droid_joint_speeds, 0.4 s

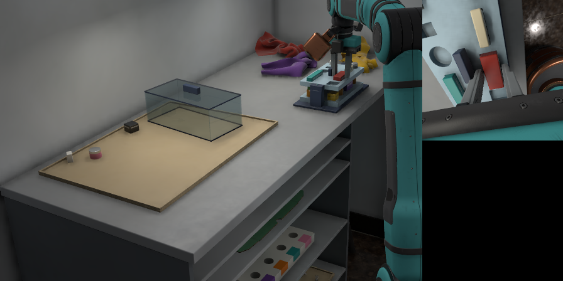R joints 58 12 86 0 82 -144, 445 -611 96, 0 1 -100, -100 7 0, 32. Base. Camera -153 1224 735, 47 -78 -41, -87 -49 -6

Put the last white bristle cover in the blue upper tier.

[-0.06, -0.04, -0.11, 0.00, 0.13, 0.02, 0.68, 0.000, 0.000, 0.000]
